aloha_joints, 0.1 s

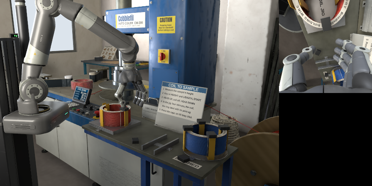R joints -34 9 -20 115 -11 63 -46, 496 135 161, 2 4 -100, 77 64 5, 60, tips 0 -44 176, 30 40 178, 0 40 178, -30 40 178. Torso joints 665. Base. Camera 712 -1057 496, -14 96 -23, 99 14 -1
[-0.598, 0.165, -0.347, 2.012, -0.187, 1.105, -0.804, 0.40, 0.000, -0.044, 0.176, 0.030, 0.040, 0.178, 0.000, 0.040, 0.178, -0.030, 0.040, 0.178, 0.665, 0.000, 0.000, 0.000]

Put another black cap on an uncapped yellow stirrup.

[-0.536, 0.181, -0.390, 1.999, -0.184, 1.107, -0.789, 0.39, 0.000, -0.043, 0.176, 0.030, 0.040, 0.178, 0.000, 0.040, 0.178, -0.030, 0.040, 0.178, 0.665, 0.000, 0.000, 0.000]
